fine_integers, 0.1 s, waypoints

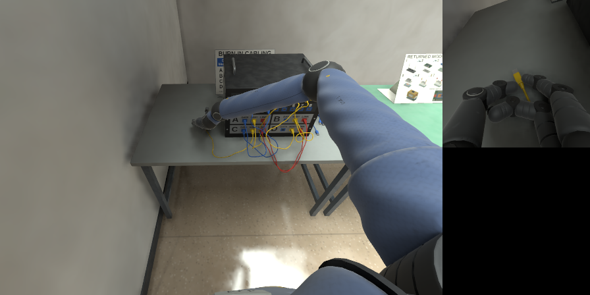R 1061 -119 813, 75 10 -66, -16 -94 -32, 0, tips 0 -7 169, 15 19 177, -15 -25 119. Base. Head -14 46. Camera 136 -24 1574, 67 -16 -73, -24 -97 0
106121,-11866,81347,-26379,4066,-11655,0,0,-707,16873,1517,1898,17703,-1517,-2512,11883,0,0,0,-2395,8063

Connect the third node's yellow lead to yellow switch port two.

106146,-11939,81205,-26386,4218,-11686,0,0,945,15806,1517,-94,16922,-1517,-2521,11875,1,2,-2,-2379,8057
